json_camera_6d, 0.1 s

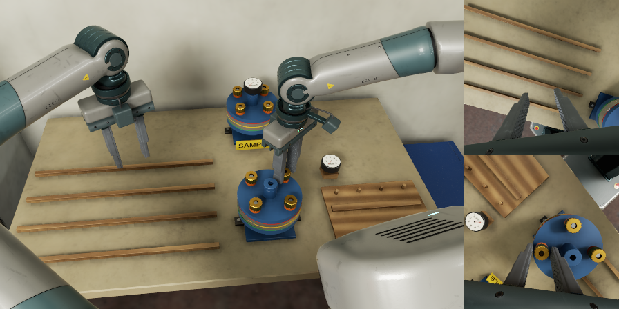R 123 40 928, 1 69 73, -70 52 -48, 35. L -218 3 861, 1 69 73, 86 -37 34, 50. Camera 1688, -1 -69 -73
{"right": {"position": [0.123, 0.040, 0.928], "rotation": [0.713, 0.505, -0.486, -0.701, 0.525, -0.484], "gripper": 0.035}, "left": {"position": [-0.218, 0.003, 0.861], "rotation": [-0.506, -0.622, 0.597, 0.862, -0.374, 0.341], "gripper": 0.050}}

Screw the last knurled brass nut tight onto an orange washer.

{"right": {"position": [0.123, 0.040, 0.929], "rotation": [0.994, 0.076, -0.084, -0.113, 0.724, -0.680], "gripper": 0.035}, "left": {"position": [-0.218, 0.003, 0.861], "rotation": [-0.506, -0.623, 0.597, 0.862, -0.374, 0.342], "gripper": 0.050}}
